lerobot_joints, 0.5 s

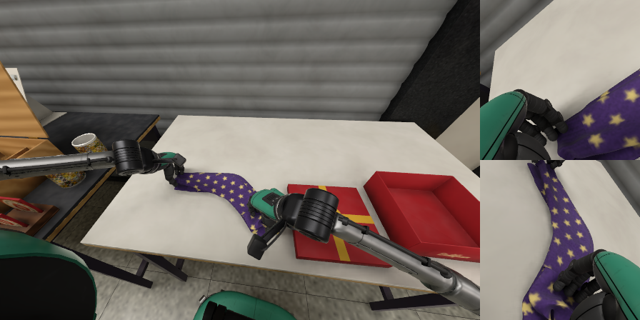R joints 47 35 -66 132 32 -78 34, 347 32 846, 0 0 -100, 68 73 0, 45, tips 15 17 125, 21 76 126, 4 79 125, -14 78 123, -29 78 111. L joints 10 97 -24 131 43 -53 74, 427 341 851, -1 0 -100, -97 -22 1, 36, tips 15 -21 125, 22 -73 125, 4 -72 126, -13 -73 123, -29 -73 110. Torso joints 229. Base. Head 15 37. Camera 146 23 1282, 68 21 -71, 26 -97 -4
{"right_j1.pos": 47.2, "right_j2.pos": 34.7, "right_j3.pos": -66.3, "right_j4.pos": 132.2, "right_j5.pos": 31.9, "right_j6.pos": -77.9, "right_j7.pos": 34.0, "right_grip.pos": 47, "right_thumb_x.pos": 15.2, "right_thumb_y.pos": 17.2, "right_thumb_z.pos": 124.7, "right_index_x.pos": 21.2, "right_index_y.pos": 76.0, "right_index_z.pos": 126.2, "right_middle_x.pos": 3.7, "right_middle_y.pos": 78.6, "right_middle_z.pos": 125.1, "right_ring_x.pos": -14.0, "right_ring_y.pos": 77.7, "right_ring_z.pos": 122.6, "right_little_x.pos": -28.9, "right_little_y.pos": 78.4, "right_little_z.pos": 110.8, "left_j1.pos": 10.1, "left_j2.pos": 96.9, "left_j3.pos": -24.0, "left_j4.pos": 131.5, "left_j5.pos": 42.8, "left_j6.pos": -52.6, "left_j7.pos": 73.6, "left_grip.pos": 37, "left_thumb_x.pos": 15.1, "left_thumb_y.pos": -21.5, "left_thumb_z.pos": 124.7, "left_index_x.pos": 22.1, "left_index_y.pos": -72.9, "left_index_z.pos": 125.3, "left_middle_x.pos": 3.7, "left_middle_y.pos": -72.0, "left_middle_z.pos": 125.7, "left_ring_x.pos": -13.3, "left_ring_y.pos": -72.6, "left_ring_z.pos": 122.9, "left_little_x.pos": -28.8, "left_little_y.pos": -73.3, "left_little_z.pos": 110.5, "t1.pos": 228.7, "forward.pos": 0.0, "left.pos": 0.0, "turn_left.pos": 0.0, "pan.pos": 15.0, "tilt.pos": 37.0}

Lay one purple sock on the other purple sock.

{"right_j1.pos": 52.1, "right_j2.pos": 33.5, "right_j3.pos": -62.6, "right_j4.pos": 133.0, "right_j5.pos": 38.6, "right_j6.pos": -82.3, "right_j7.pos": 34.0, "right_grip.pos": 57, "right_thumb_x.pos": 15.0, "right_thumb_y.pos": 12.4, "right_thumb_z.pos": 124.6, "right_index_x.pos": 21.0, "right_index_y.pos": 81.8, "right_index_z.pos": 125.6, "right_middle_x.pos": 3.7, "right_middle_y.pos": 81.4, "right_middle_z.pos": 124.7, "right_ring_x.pos": -12.3, "right_ring_y.pos": 81.3, "right_ring_z.pos": 121.2, "right_little_x.pos": -27.9, "right_little_y.pos": 84.4, "right_little_z.pos": 108.8, "left_j1.pos": 17.0, "left_j2.pos": 107.1, "left_j3.pos": -25.6, "left_j4.pos": 133.4, "left_j5.pos": 53.8, "left_j6.pos": -48.6, "left_j7.pos": 71.7, "left_grip.pos": 46, "left_thumb_x.pos": 15.0, "left_thumb_y.pos": -17.6, "left_thumb_z.pos": 124.3, "left_index_x.pos": 21.1, "left_index_y.pos": -75.9, "left_index_z.pos": 125.3, "left_middle_x.pos": 4.1, "left_middle_y.pos": -76.4, "left_middle_z.pos": 125.2, "left_ring_x.pos": -12.5, "left_ring_y.pos": -76.2, "left_ring_z.pos": 121.6, "left_little_x.pos": -27.8, "left_little_y.pos": -78.3, "left_little_z.pos": 109.5, "t1.pos": 229.3, "forward.pos": 0.0, "left.pos": 0.0, "turn_left.pos": 0.0, "pan.pos": 14.9, "tilt.pos": 37.0}
